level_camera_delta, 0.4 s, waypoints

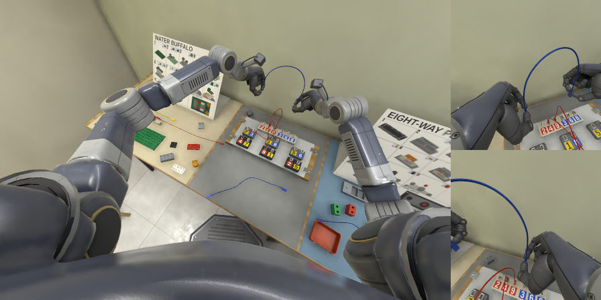R 286 479 481, -47 82 33, 50 -5 86, 1, tips 19 34 107, 20 54 108, 6 45 63, -10 43 56, -22 42 51. L 148 444 525, 45 88 -18, -46 6 -88, 1, tips 18 -35 106, 19 -55 108, 7 -45 63, -10 -42 56, -22 -42 51. Base. Camera 695, 0 87 49, 100 0 0

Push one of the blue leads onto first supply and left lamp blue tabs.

R500522499500500500499t501508496i501493495m500500500r500500500l501500500 L500522500500500500499t501496498i501505497m500501500r500501501l500500500
